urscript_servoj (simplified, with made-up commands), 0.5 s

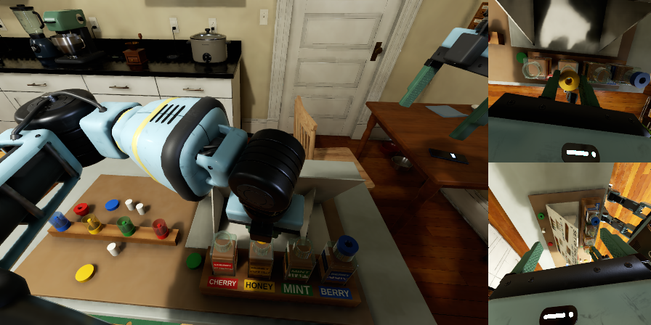R joints 135 29 -94 59 -61 104 -74, 570 -209 415, -9 24 -97, -94 -33 1, 110. L joints 115 22 -88 122 81 -95 103, 391 43 225, 26 1 -97, 5 -100 0, 36. Torso joints 456. Base. Head 15 40. Camera 166 22 581, 74 20 -64, 26 -97 0
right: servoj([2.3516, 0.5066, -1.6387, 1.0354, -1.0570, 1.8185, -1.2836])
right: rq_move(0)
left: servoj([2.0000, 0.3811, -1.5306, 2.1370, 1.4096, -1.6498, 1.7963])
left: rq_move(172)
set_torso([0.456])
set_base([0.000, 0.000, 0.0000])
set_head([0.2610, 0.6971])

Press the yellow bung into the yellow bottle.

right: servoj([2.3510, 0.5071, -1.6388, 1.0364, -1.0569, 1.8181, -1.2832])
left: servoj([1.9873, 0.3796, -1.5668, 2.1211, 1.3890, -1.6227, 1.7851])
left: rq_move(201)
set_base([0.000, 0.000, 0.0001])
set_head([0.2586, 0.6974])
